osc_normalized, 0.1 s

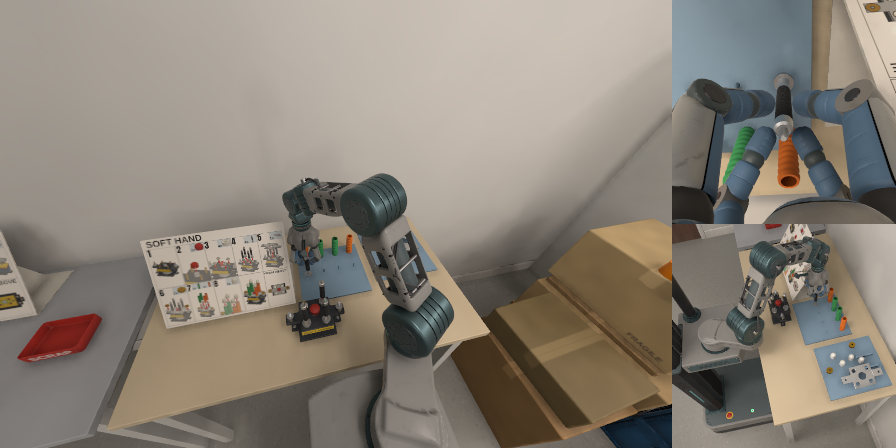R 563 164 110, 0 0 -100, 72 69 0, 28, tips 0 -24 157, 23 0 157, 0 24 158, -24 0 157. Base. Camera 23 149 748, 74 -13 -67, -17 -99 0

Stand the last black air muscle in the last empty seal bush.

[0.000, 0.000, 0.000, 0.000, 0.000, 0.000, 0.66, 0.000, 0.015, -0.001, -0.022, 0.000, -0.001, 0.000, -0.016, 0.000, 0.021, 0.000, -0.001, 0.000, 0.000, 0.000]
